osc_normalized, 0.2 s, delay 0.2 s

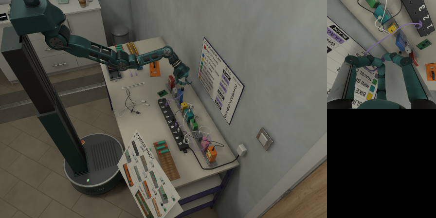R 724 -194 278, 37 -1 -93, -29 95 -12, 5, tips 0 -7 136, 13 8 153, -9 5 137. Base. Camera 221 -1145 1298, 22 60 -77, 94 -34 1

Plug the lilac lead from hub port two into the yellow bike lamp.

[0.001, 0.003, -0.027, -0.027, 0.031, 0.050, 1.00, 0.000, 0.000, 0.000, 0.000, 0.000, 0.000, 0.000, 0.000, 0.000, 0.000, 0.000, 0.000]
